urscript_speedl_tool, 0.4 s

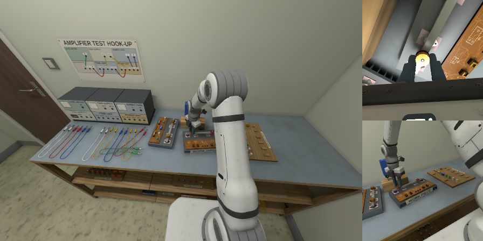R 77 642 574, 0 100 0, 56 0 -83, 25. Base. Camera 717, 0 68 73, 100 0 0

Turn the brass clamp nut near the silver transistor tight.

speedl(in_tool([-0.001, 0.000, 0.003, 0.00, 0.00, 0.00]), a=5)
rq_move(163)
set_base([0.000, 0.000, 0.000])
